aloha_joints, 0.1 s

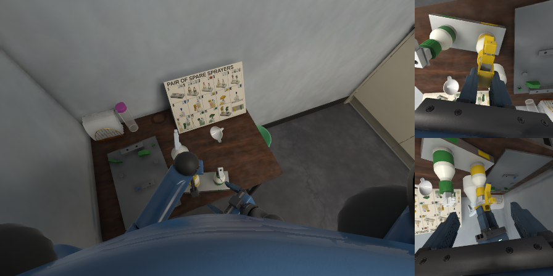R joints -24 -50 124 42 -26 -51, 249 -69 236, 59 58 -56, -70 71 0, 94. L joints -38 -9 113 -8 -92 34, 368 31 206, 24 -1 -97, 5 100 0, 24. Torso joints 843. Base. Camera 94 -6 990, 47 -5 -88, -10 -100 0
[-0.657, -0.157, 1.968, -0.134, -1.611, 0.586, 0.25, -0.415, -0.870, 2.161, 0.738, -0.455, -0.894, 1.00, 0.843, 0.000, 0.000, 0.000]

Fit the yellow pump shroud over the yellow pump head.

[-0.656, -0.164, 1.949, -0.133, -1.584, 0.589, 0.15, -0.415, -0.871, 2.161, 0.737, -0.454, -0.893, 1.00, 0.843, 0.000, 0.000, 0.000]
